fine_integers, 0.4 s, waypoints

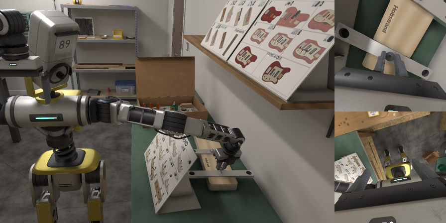R 278 21 512, 0 0 -100, 0 -100 0, 110. L 98 727 87, -30 -6 -95, -19 98 0, 24. Base. Camera 958 341 783, -90 12 -42, 12 99 4
27834,2147,51200,-31408,17,1,11000,9808,72736,8743,2668,-28190,418,2363,0,0,0

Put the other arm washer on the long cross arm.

27837,2159,51200,-31410,17,1,11000,10033,72811,7789,2670,-28185,417,2254,-16,0,0
